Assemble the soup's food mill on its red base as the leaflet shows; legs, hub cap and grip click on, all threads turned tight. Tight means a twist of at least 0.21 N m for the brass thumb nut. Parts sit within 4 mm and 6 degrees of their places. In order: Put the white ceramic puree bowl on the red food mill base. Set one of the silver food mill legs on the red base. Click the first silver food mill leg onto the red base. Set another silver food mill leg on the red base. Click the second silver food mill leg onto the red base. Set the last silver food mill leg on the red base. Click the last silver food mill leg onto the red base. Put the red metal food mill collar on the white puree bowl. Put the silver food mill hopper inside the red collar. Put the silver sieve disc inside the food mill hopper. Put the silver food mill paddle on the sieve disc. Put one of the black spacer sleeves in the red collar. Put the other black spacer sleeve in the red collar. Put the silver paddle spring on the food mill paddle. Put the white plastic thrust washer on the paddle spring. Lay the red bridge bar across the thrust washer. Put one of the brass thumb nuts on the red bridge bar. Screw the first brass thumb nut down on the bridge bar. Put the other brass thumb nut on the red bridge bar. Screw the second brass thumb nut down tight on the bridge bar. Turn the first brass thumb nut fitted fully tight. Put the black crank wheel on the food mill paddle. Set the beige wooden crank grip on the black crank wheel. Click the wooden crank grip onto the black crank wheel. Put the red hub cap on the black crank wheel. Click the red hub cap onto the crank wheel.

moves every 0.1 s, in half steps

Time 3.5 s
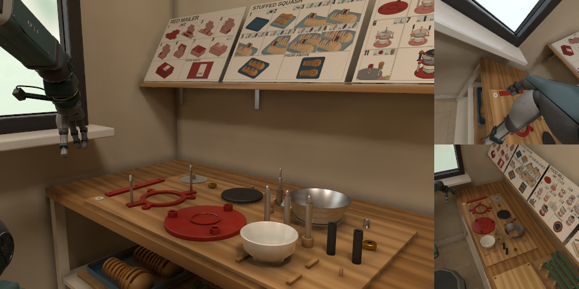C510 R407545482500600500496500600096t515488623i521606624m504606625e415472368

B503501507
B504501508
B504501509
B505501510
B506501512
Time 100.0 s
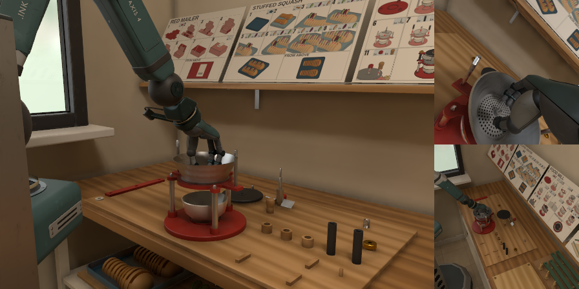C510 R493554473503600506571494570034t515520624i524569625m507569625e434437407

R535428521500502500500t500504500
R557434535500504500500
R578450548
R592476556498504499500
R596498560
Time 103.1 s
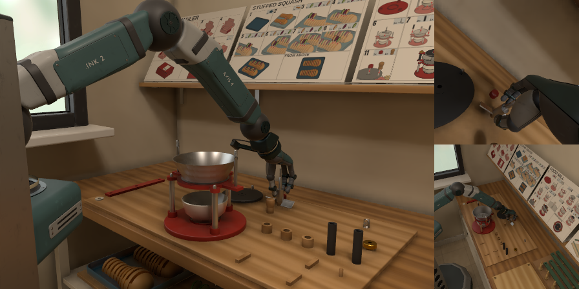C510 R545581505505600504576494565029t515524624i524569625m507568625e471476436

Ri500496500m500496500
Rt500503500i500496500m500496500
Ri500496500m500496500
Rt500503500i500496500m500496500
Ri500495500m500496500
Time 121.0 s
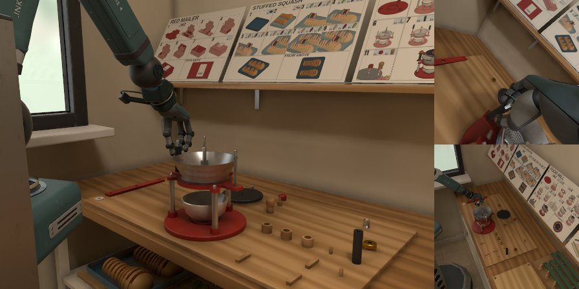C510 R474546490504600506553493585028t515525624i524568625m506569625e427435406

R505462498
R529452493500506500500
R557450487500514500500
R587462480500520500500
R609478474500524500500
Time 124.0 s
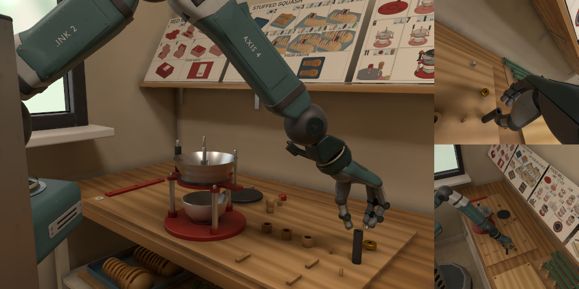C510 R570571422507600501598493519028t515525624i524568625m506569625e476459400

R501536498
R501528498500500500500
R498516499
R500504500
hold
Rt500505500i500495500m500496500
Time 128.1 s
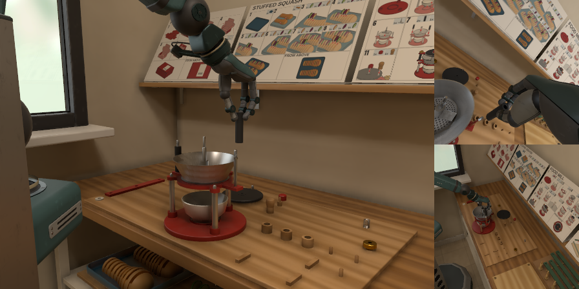C510 R512521454506600504584493554008t515534624i525557626m506557625e420432391

R491512507500498500500
R498506504500498500500
hold
R499500502i497490496
hold
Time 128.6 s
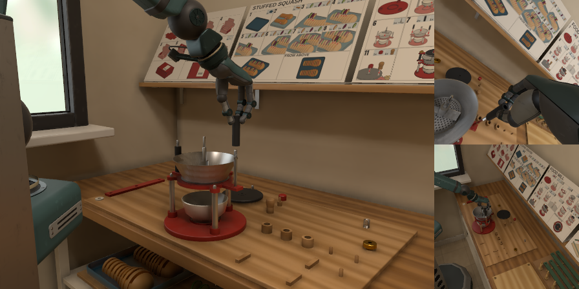C510 R511523455506600504583493555008t515534624i525557625m506557625e420432391

hold
R499506502
R499512502
R499514502
R500514500
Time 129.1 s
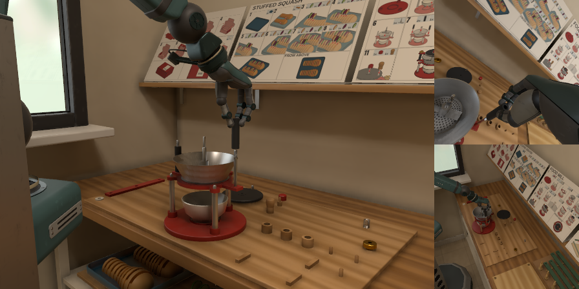C510 R510524456506600504583493555008t515534624i524557625m506557625e421432392

R500518500
R501522498
R499532497
R499544497
R500556500
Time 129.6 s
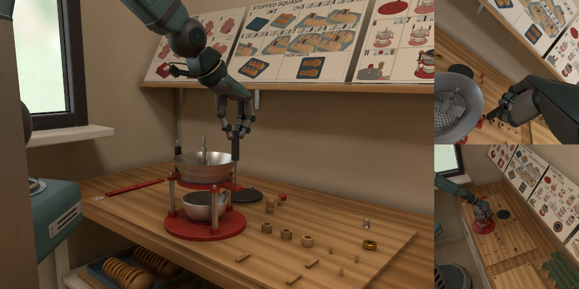C510 R510531455506600504583493555008t515534624i524557625m506557625e424433394

R500562500
R500554500
R500540500
R500528500
R500520500
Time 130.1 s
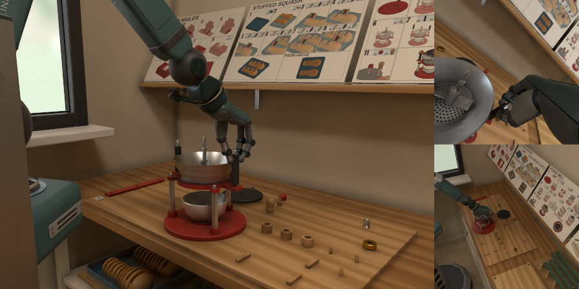C510 R510546455506600504583493555008t515534624i524557625m506557625e432435399

R501510498
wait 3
R500500500
Rt500511497i498493498m500496498
Rt500504499i499498499m500499499
Rt500499500i500501500m500501500
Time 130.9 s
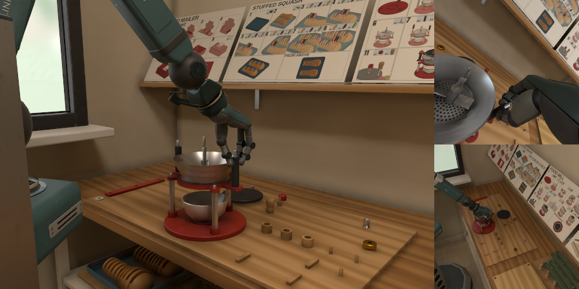C510 R510547455506600504583493555009t515533624i524558626m506557625e433435399

R500500500t500497500i500503500m500503500
Rt500495500i500505500m500505500
Rt500491500i500511499m500511500
Rt500494500i500509499
Rt500497500i500505500m500505500
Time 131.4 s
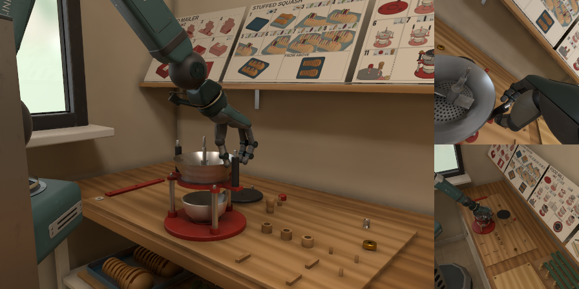C510 R510547455506600504583493555028t515525624i524568625m506568625e433435399

R500496500t500501500i500500501m500500501
R500480500
R504460502m500499500
R516442502500502500500
R535436504500504500500
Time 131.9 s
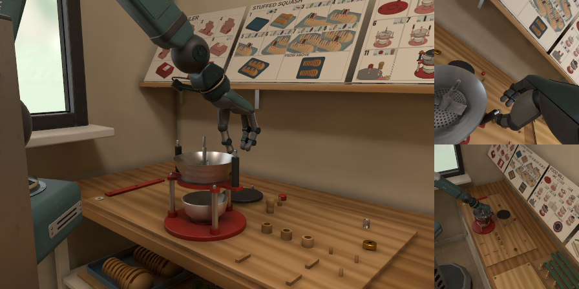C510 R513537456506600504584493554026t515526624i524568626m506567625e429434397

R566456508500506500500
R593484511500508500500
R609516513499510502500
R612540512500510500500
R608556511501508498500
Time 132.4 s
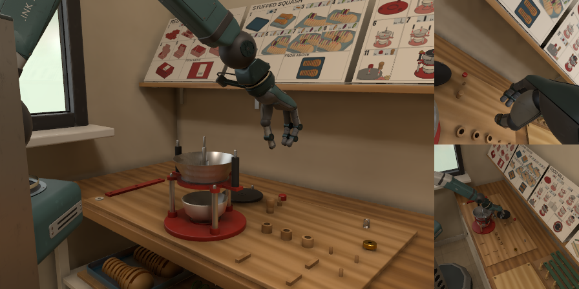C510 R539538459505600503588494547026t515526624i524568626m506567625e445439404

R604566511501508498500
R599574511500506500500
R598578511500506500500
R596580510501506498500
R596580510
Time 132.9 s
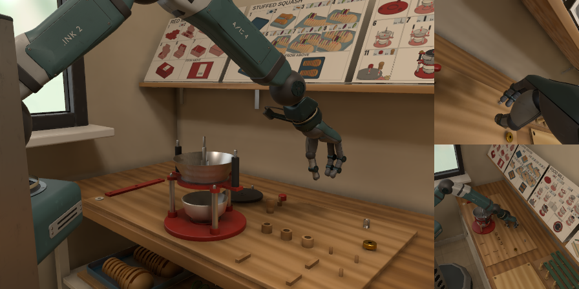C510 R566559463504600502590495542026t515526624i524568626m506567625e470457414

R596580510501504498500
R594580509501506498500
R587574510
R577566508501504498500
R559550505
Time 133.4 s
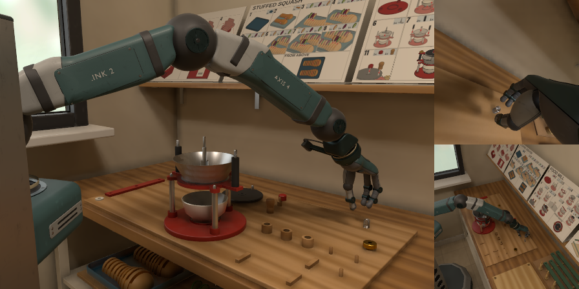C510 R587576465504600502592496539026t515526624i524568626m506567625e488485419

R540534504
R519516501
hold
R500500500
hold
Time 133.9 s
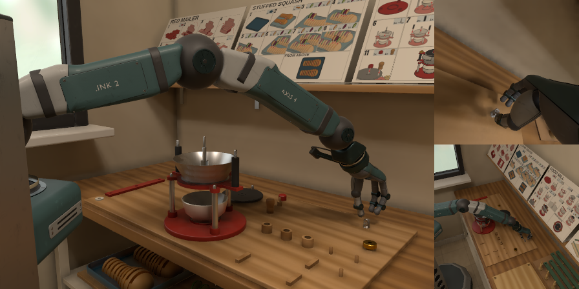C510 R593581466505600502592495538026t515526624i524568626m506567625e491494419

R499504502
R500516500
R500528500
R500532500
R500526500
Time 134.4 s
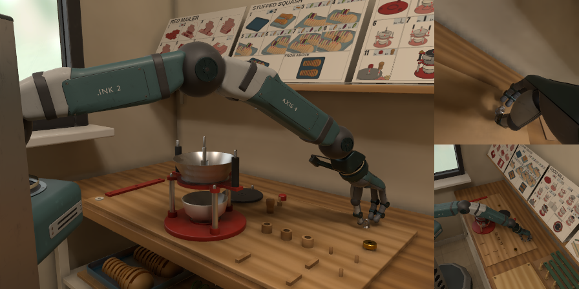C510 R593586466505600502592495538026t515526624i524568626m506567625e491497419

R500514500
hold
hold
Rt500504500i500494499m500495500
hold
Rt500504500i500494500m500495500
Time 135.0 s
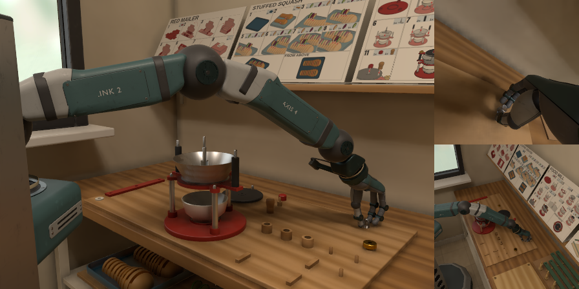C510 R593588466505600502592495538020t515529624i524563625m506564625e492498419

Rt500504500i500496500m500495500
Rt500504500i500496500m500495500
Rt500504500i500495500m500495500
Rt500504500i500495500m500495500
Rt500501500i499500500m500499500
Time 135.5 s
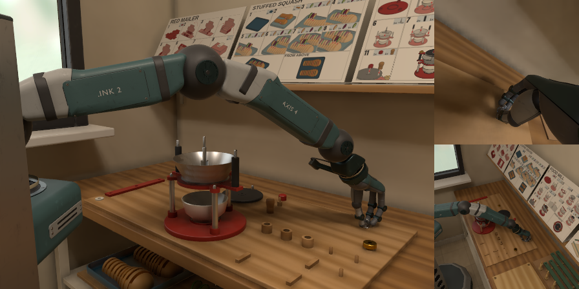C510 R593588466505600502592495538010t515532625i524558626m506558626e492498419

Rt500505499i499499499m500499499
Rt501509497i499497498m500497498
Rt501511496i499495498
Rm500496498
Ri499494499m500494498
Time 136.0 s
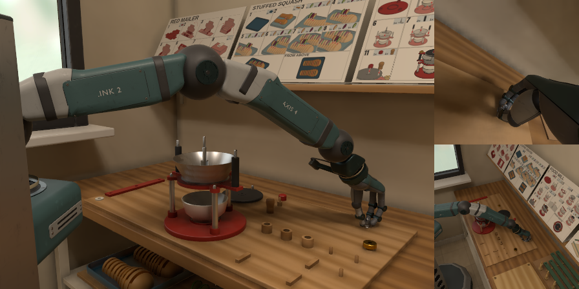C510 R593588466505600502592495538008t516535624i524558625m506557625e492498419

Rt500509498
Ri499494498
R500498500
R500482500
R496466500
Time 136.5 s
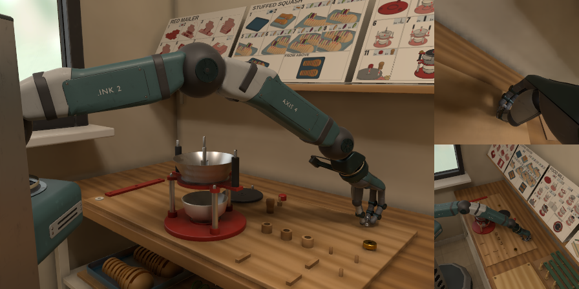C510 R593585466505600502592495538008t516534624i524557625m507556625e491497419

R475452503
R448448504500496500500
R420442505500494500500
R400440506500492500500
R390436508500492500500
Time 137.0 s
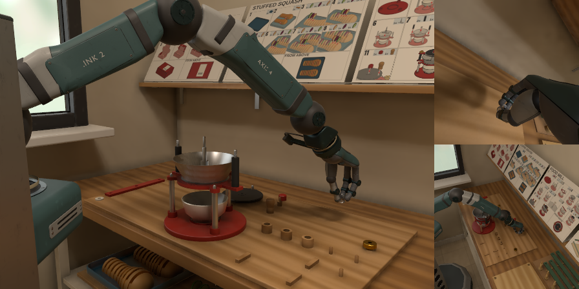C510 R573570467506600503590493543008t516534624i524557625m507556625e481474418

R390436510499492502500
R390438510499490502500
R390440510499490502500
R390438510499488502500
R390438510499488502500
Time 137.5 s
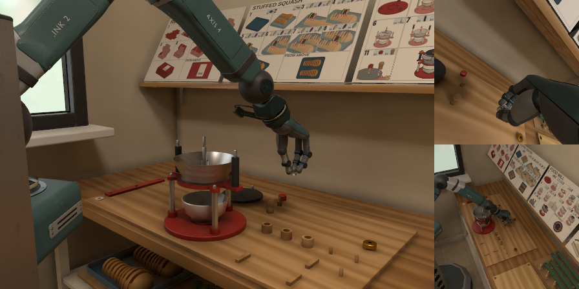C510 R544553469506600503585493551008t516534624i524557625m507556625e460450414

R390438510498488504500
R390438510498486504500
R389438512499486502500
R389438512499484502500
R389438512499484502500
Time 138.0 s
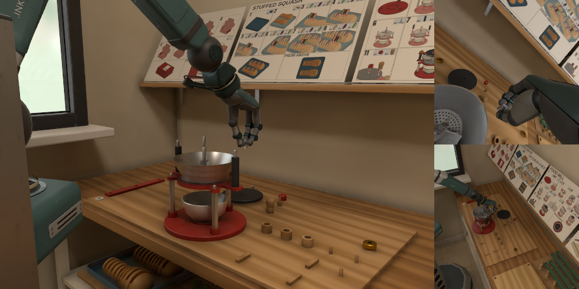C510 R514536471505600504578494562008t516534624i524557625m507556625e437437404

R391440513499484502500
R402450511499484502500
R420464510499486502500
R446490510499490502500
R470512509
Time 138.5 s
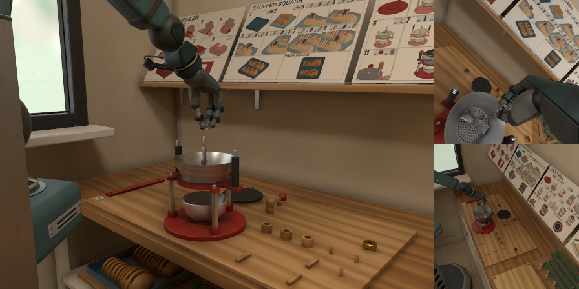C510 R494527472505600504570494571008t516534624i524557625m507556625e420432393

R487514505499498502500t499510497i499496499
hold
hold
R499500502
Rt499507498i499497499m500497498
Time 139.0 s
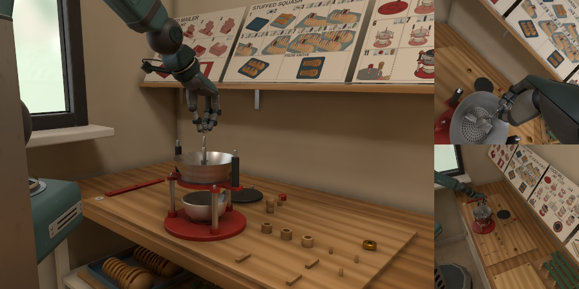C510 R492529473504600504570495572008t515534624i524557625m507557625e420432393

hold
hold
R500502500499502502500
R500506500
R500508500
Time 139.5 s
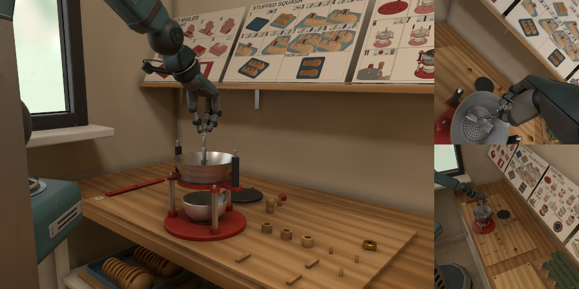C510 R492530473503600504570496571008t515534624i524558626m507557625e421433394

R500510500
R500516500
R500526500
R502534501
R500536500
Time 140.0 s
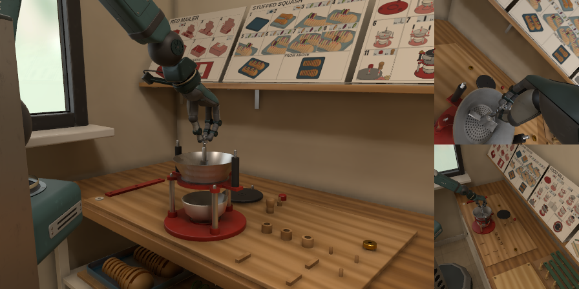C510 R492537473503600504570496571008t515534624i524558626m507557625e424433396

R500530500
R500528500
R500534500
R500536500
R500528500
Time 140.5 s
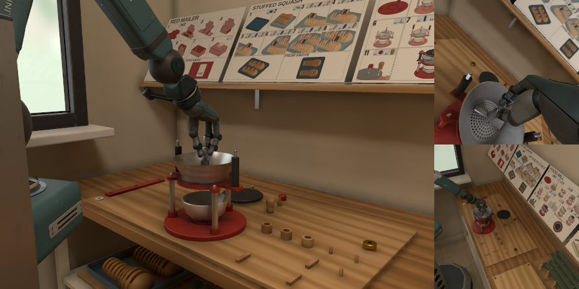C510 R492546473503600504570496571008t515534624i524558626m507557625e428434401

R500518500
hold
hold
Rt499508498
R500500500t500507498
Rt500502500i500499500m500499500
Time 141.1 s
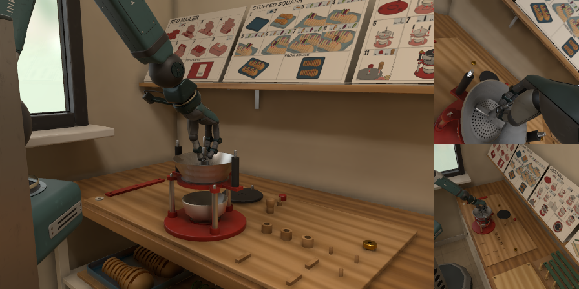C510 R492547473503600504570495571008t515534624i524558626m507557625e429435402

Rt500499500i500501500m500501500
Rt500497500i500503500m500503500
Rt500495500i500505500m500505500
Rt500492500i500510500m500510500
Rt500495500i500508500m500508500
Ri500504500m500505500
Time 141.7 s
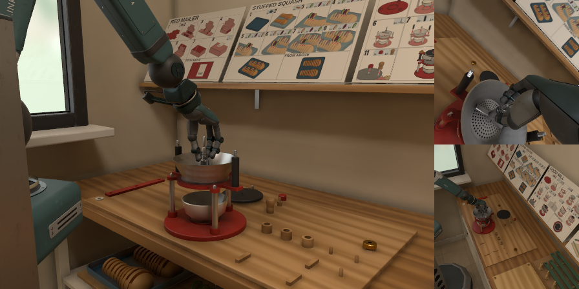C510 R492547473503600504570495571025t515526625i524567626m507566625e429435402

Rm500501500
hold
R500498500
R500488500
R500478500
R500474500
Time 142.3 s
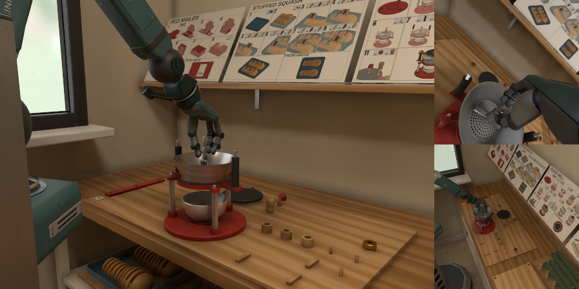C510 R492544473503600504570495571026t515526625i524567626m507568625e428434401

R500478500
R500488500
hold
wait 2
Rt500496501i499506501m499496498
Rt500485502i498518502m498484486
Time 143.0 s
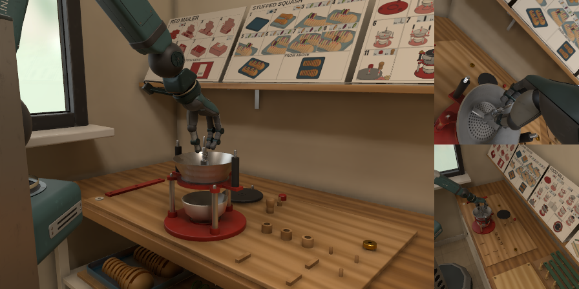C510 R492541473503600504570495571029t515524625i523571626m506565624e426434399

Rt500472501i497529501m499477468
Rt501468498i494530498m500481457
Rt500476496i494520496m501493466
Ri495509497m501498484
Rm501500495
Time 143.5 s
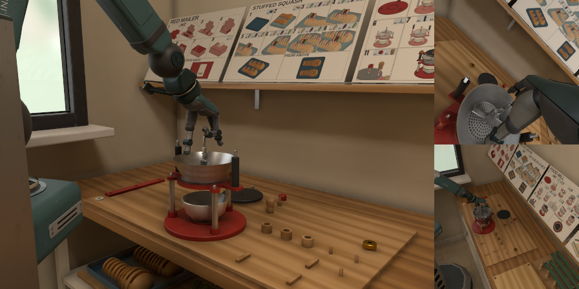C510 R492542473503600504570495571070t515489623i516605624m506543577e426434399

Rm500500497
hold
R499498502t501504501i500498501
R495488507500498500500t500510501i499488501
R490474513500496500500
R475476535497490501500t500507500i500494500
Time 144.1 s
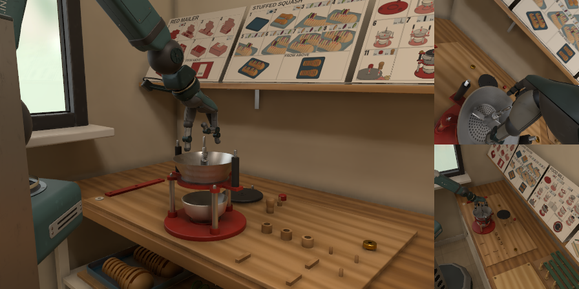C510 R491539474503600504569496572057t515496624i515594625m506543574e425433398

R456488559497482503500t500503500
R437504578494476504500t500507501i500494501m500500499
R421516584494474504500t500504501i500497501m501500500
R410528580494472504500t500507501i500494501m500500499
R403540570494474504500t500499500i500501500m500500501
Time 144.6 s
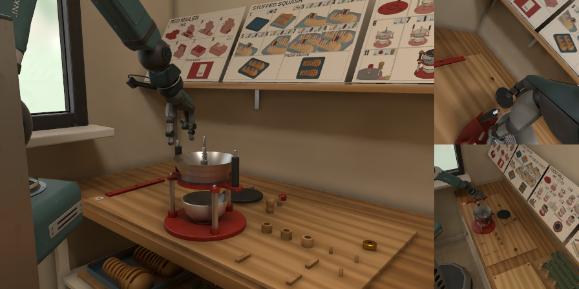C510 R477540491500600499554501584049t515503625i515590626m506543574e426435406

R399550555494474504500i500502499
R395558543494476504500
R394566531494476504500
R393568527495476502500
R395570523495476502500
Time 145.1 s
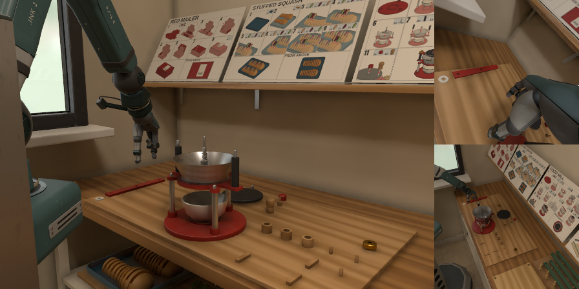C510 R448556503498600492530509595051t515502625i515592625m506543575e425439420

R396570521495476502500
R393570522495476502500
R395570523495476502500
R400566521493478501500
R408560518495480502500
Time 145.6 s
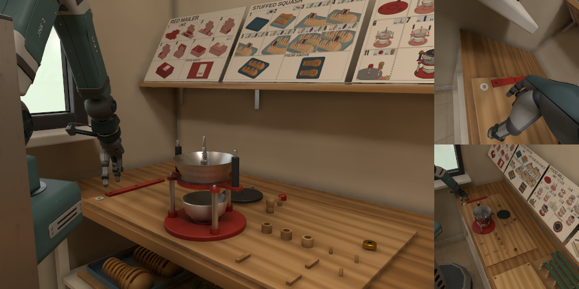C510 R421575509499599485508515599051t515502625i515592625m506543575e419448436

R427546513497484501500
R449532509497490501500
R470518505
R487508501500498500500
hold
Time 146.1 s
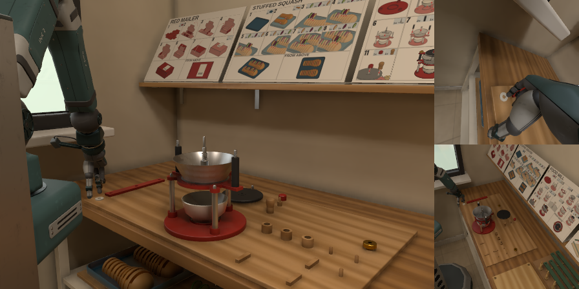C510 R410583511500598483499517598051t515502625i515592625m506543575e414453443

hold
R498508499
R499518497
R499520497
R502516496500502500500
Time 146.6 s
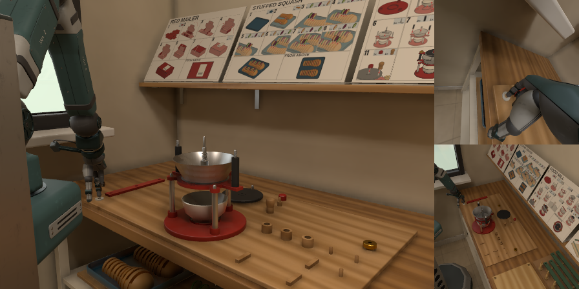C510 R409586511500598483499517598051t515502625i515592625m506543575e414454445

R510508491
R519502482500504500500
R523500475500506500500
R526500474500506500500
R529500473500506500500
